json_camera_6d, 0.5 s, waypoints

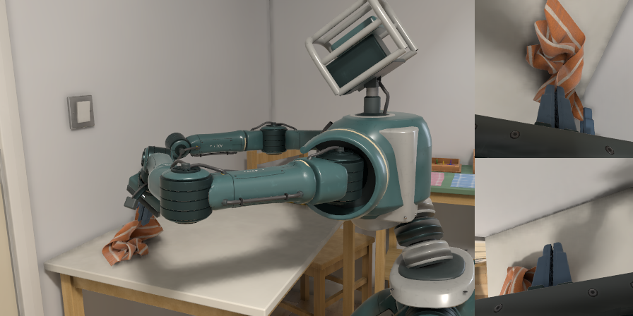R -290 132 1347, -57 81 13, 40 14 90, 2. L -239 156 1182, -28 72 63, -74 -58 34, 2. Base. Camera 1237, -4 -98 -19
{"right": {"position": [-0.290, 0.132, 1.347], "rotation": [-0.712, -0.573, 0.407, 0.404, 0.140, 0.904], "gripper": 0.002}, "left": {"position": [-0.239, 0.156, 1.182], "rotation": [-0.614, 0.373, -0.696, -0.738, -0.583, 0.339], "gripper": 0.002}, "base": [0.000, 0.000, 0.000]}

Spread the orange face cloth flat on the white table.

{"right": {"position": [-0.260, 0.086, 1.356], "rotation": [-0.609, -0.486, 0.627, 0.595, 0.242, 0.766], "gripper": 0.003}, "left": {"position": [-0.236, 0.120, 1.172], "rotation": [-0.576, 0.352, -0.738, -0.773, -0.527, 0.352], "gripper": 0.000}, "base": [0.000, 0.000, 0.000]}
